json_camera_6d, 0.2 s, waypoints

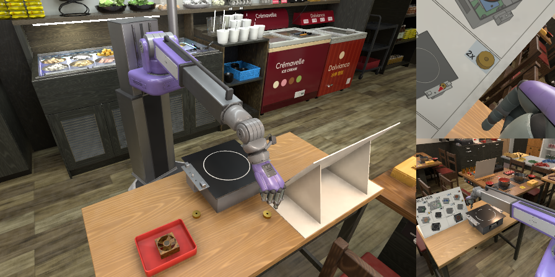R 196 193 787, 0 84 54, 51 47 -72, 18, tips 15 22 122, 15 73 123, 7 36 87, -9 31 79, -18 32 70. Base. Camera 668, 0 -84 -54
{"arm": {"position": [0.196, 0.193, 0.787], "rotation": [0.860, -0.273, 0.431, 0.510, 0.467, -0.722], "gripper": 0.018, "thumb": [0.015, 0.022, 0.122], "index": [0.015, 0.073, 0.123], "middle": [0.007, 0.036, 0.087], "ring": [-0.009, 0.031, 0.079], "little": [-0.018, 0.032, 0.070]}, "base": [0.000, 0.000, 0.000]}

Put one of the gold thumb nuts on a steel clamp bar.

{"arm": {"position": [0.196, 0.220, 0.803], "rotation": [0.860, -0.272, 0.431, 0.510, 0.465, -0.724], "gripper": 0.018, "thumb": [0.015, 0.022, 0.122], "index": [0.015, 0.073, 0.123], "middle": [0.006, 0.036, 0.087], "ring": [-0.009, 0.031, 0.077], "little": [-0.018, 0.032, 0.070]}, "base": [0.000, 0.000, 0.000]}
